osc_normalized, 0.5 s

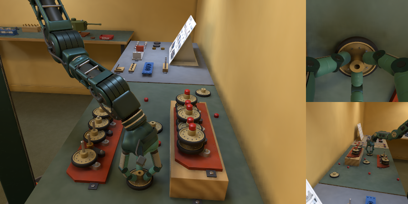R 198 -551 28, -1 0 -100, -56 83 0, 22, tips 0 -20 152, 16 9 153, -17 10 153. Base. Camera -33 -985 500, 47 76 -46, 86 -52 2

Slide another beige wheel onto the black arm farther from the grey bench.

[0.000, 0.004, 0.006, 0.000, 0.000, 0.000, 0.98, 0.000, 0.058, -0.027, -0.081, -0.043, -0.046, 0.079, -0.045, -0.043, 0.000, 0.000, 0.000]
